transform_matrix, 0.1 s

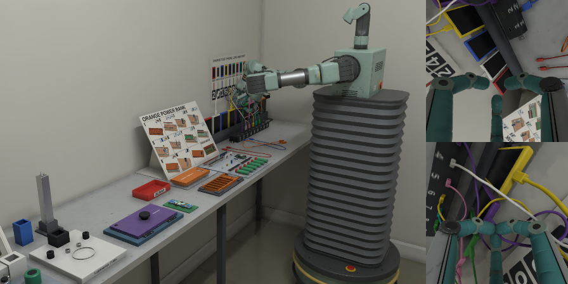R 735 -81 182, 39 0 -92, 92 1 39, 2, tips 0 -12 131, 7 2 133, -7 2 133. L 578 141 217, 71 1 -71, -71 -1 -71, 27, tips 0 21 133, 19 -11 132, -19 -11 133. Base. Camera -487 2041 679, 53 -80 -29, -84 -55 0
right matrix: -0.014 0.921 0.390 0.735 1.000 0.013 0.004 -0.081 -0.001 0.390 -0.921 0.182; gripper: 0.002; thumb: 0.000 -0.012 0.131; index: 0.007 0.002 0.133; middle: -0.007 0.002 0.133
left matrix: 0.011 -0.708 0.707 0.578 -1.000 -0.007 0.009 0.141 -0.001 -0.707 -0.708 0.217; gripper: 0.027; thumb: 0.000 0.021 0.133; index: 0.019 -0.011 0.132; middle: -0.019 -0.011 0.133
base: 0.000 0.000 0.000

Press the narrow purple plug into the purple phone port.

right matrix: -0.013 0.921 0.390 0.735 1.000 0.013 0.004 -0.085 -0.002 0.390 -0.921 0.180; gripper: 0.000; thumb: 0.000 -0.010 0.130; index: 0.001 0.000 0.129; middle: 0.000 0.000 0.129
left matrix: 0.011 -0.708 0.707 0.578 -1.000 -0.006 0.009 0.140 -0.002 -0.707 -0.708 0.217; thumb: 0.000 0.020 0.133
